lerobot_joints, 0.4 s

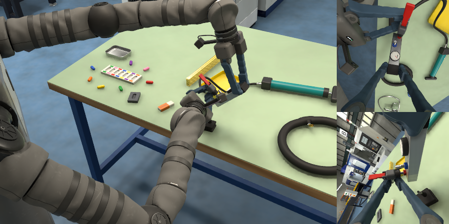R joints 43 25 -58 92 -143 26 -134, 664 55 129, 62 74 -26, 40 -59 -71, 11. L joints 89 -6 -78 31 -126 96 -51, 726 -52 197, 16 -22 -96, 85 53 2, 31. Camera 164 -892 915, 28 73 -63, 91 -41 -8
{"right_j1.pos": 42.7, "right_j2.pos": 25.5, "right_j3.pos": -57.9, "right_j4.pos": 92.2, "right_j5.pos": -143.3, "right_j6.pos": 25.5, "right_j7.pos": -134.1, "right_grip.pos": 9, "left_j1.pos": 88.5, "left_j2.pos": -5.6, "left_j3.pos": -77.6, "left_j4.pos": 31.4, "left_j5.pos": -125.9, "left_j6.pos": 96.5, "left_j7.pos": -51.4, "left_grip.pos": 25}

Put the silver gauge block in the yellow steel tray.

{"right_j1.pos": 42.7, "right_j2.pos": 25.4, "right_j3.pos": -57.8, "right_j4.pos": 92.3, "right_j5.pos": -143.6, "right_j6.pos": 25.8, "right_j7.pos": -134.0, "right_grip.pos": 19, "left_j1.pos": 88.6, "left_j2.pos": -5.6, "left_j3.pos": -77.6, "left_j4.pos": 31.5, "left_j5.pos": -125.9, "left_j6.pos": 96.4, "left_j7.pos": -51.4, "left_grip.pos": 0}
